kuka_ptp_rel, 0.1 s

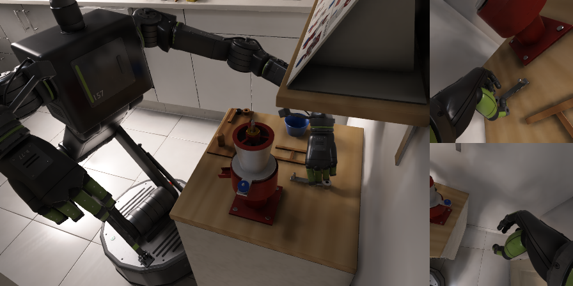R joints 103 69 -71 111 -93 84 -134, 465 -285 324, -1 18 -98, 100 1 0, 36, tips 15 21 124, 24 72 125, 6 72 125, -10 40 66, -22 39 60. L joints 71 27 -71 43 104 -58 -72, 657 194 24, 17 2 -98, -31 95 -3, 14, tips 17 -26 106, 18 -66 107, 6 -44 73, -10 -40 65, -21 -39 59. Torso joints 335. Base. Camera 817 -362 686, -51 53 -68, 78 61 -10

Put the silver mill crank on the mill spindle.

L: PTP_REL {A1 0.00, A2 -0.03, A3 0.00, A4 -0.05, A5 0.00, A6 -0.01, A7 -0.01}
L: GRIP(15.3)
L: SET_thumb({thumb_x 0.1, thumb_y 0.1, thumb_z 1.1})
